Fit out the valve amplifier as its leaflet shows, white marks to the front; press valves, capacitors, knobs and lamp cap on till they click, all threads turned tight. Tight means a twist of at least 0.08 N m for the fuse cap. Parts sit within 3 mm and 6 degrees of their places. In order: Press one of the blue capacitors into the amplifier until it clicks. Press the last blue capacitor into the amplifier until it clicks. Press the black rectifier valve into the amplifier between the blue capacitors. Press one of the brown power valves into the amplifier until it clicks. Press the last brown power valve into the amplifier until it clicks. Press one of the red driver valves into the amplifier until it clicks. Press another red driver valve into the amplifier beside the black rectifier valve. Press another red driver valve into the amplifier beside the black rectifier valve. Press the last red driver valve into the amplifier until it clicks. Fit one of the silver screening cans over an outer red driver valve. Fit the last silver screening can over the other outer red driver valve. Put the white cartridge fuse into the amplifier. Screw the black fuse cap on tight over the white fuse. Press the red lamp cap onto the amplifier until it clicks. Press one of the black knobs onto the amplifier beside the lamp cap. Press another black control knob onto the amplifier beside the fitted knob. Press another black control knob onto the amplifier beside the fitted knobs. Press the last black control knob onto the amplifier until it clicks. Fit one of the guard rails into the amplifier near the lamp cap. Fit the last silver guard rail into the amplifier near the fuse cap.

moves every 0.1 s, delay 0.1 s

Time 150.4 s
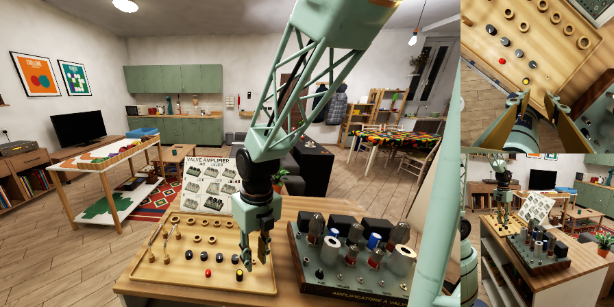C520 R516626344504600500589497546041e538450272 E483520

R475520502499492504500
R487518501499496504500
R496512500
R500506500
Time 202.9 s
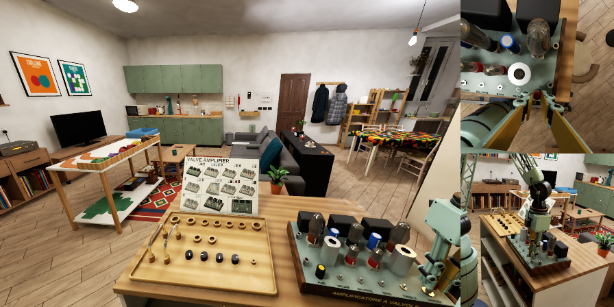C520 R642625325500600500598500482020e578454277 E483520

hold
hold
hold
R500503501
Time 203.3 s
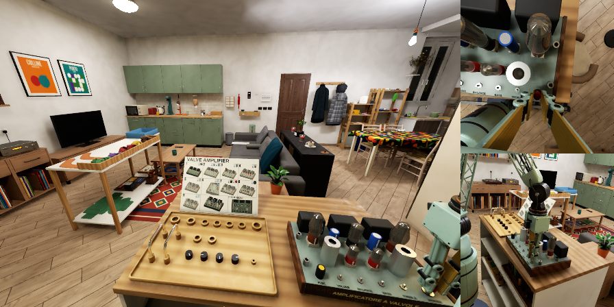C520 R642626325500600501598500482020e578454277 E483520

R500505501
R501505501
R500504500
R500505500
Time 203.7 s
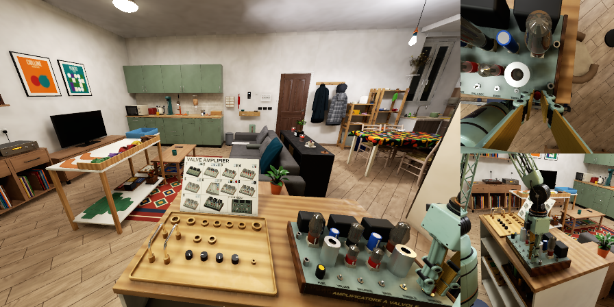C520 R642628325500600500598500482020e580455278 E483520

R500504500
R500502500
hold
hold
R500502500
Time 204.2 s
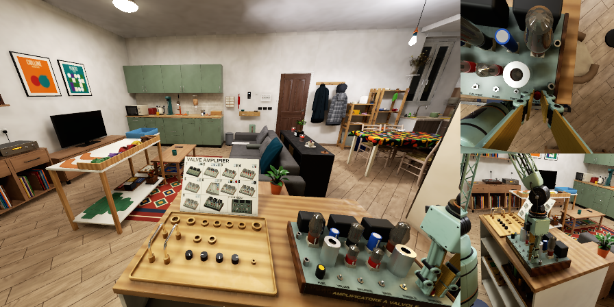C520 R642629325500600500598500482020e580455279 E483520

R500505500
R500506500
R500506500
R500507500
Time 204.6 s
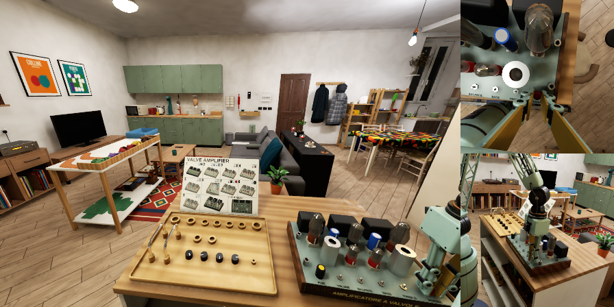C520 R642630325500600500598500482020e581455279 E483520

R500508500
hold
hold
R500505500
R500503500500500500515
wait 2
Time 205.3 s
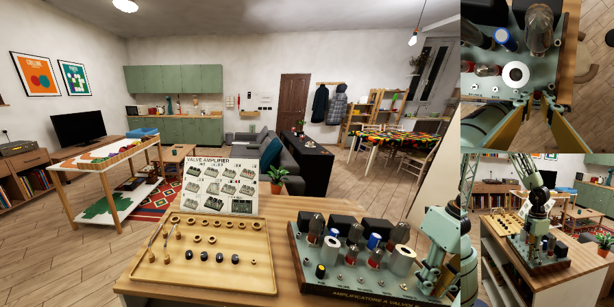C520 R642630325500600500598500482025e581455280 E483520

R500500500
hold
hold
hold
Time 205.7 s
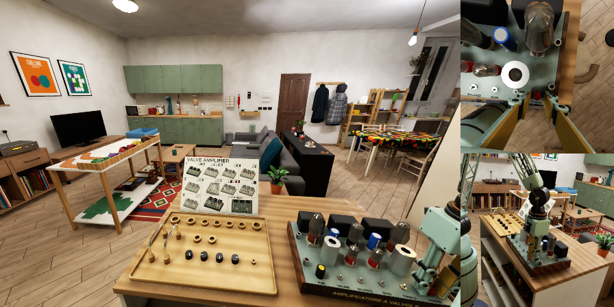C520 R642631325500600500598500482035e581455280 E483520

R500495500
R500488500500499500500
R500477500
R500468500
R497457501
